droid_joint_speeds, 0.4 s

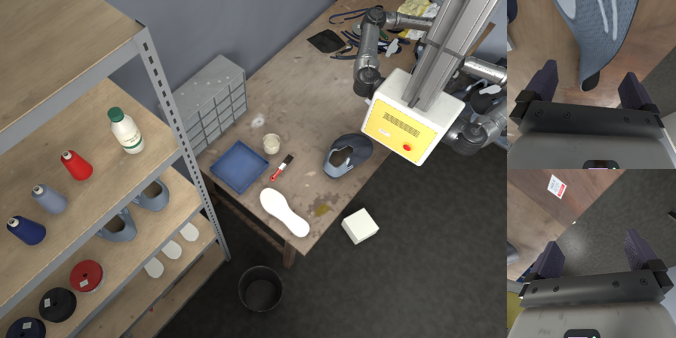R joints 90 18 -81 125 95 -97 51, 337 -3 402, 0 0 -100, 84 -55 0, 94. L joints 93 33 -99 88 92 -83 59, 583 167 325, 0 0 -100, 7 -100 0, 94. Torso joints 193. Base. Camera -1081 -150 1788, 33 34 -88, 65 -76 -4

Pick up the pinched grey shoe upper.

[0.02, 0.00, 0.01, 0.00, 0.02, -0.01, 0.00, 0.00, -0.12, -0.09, -0.14, -0.22, -0.05, 0.20, -0.12, 0.00, -0.009, 0.000, 0.000, 0.000]
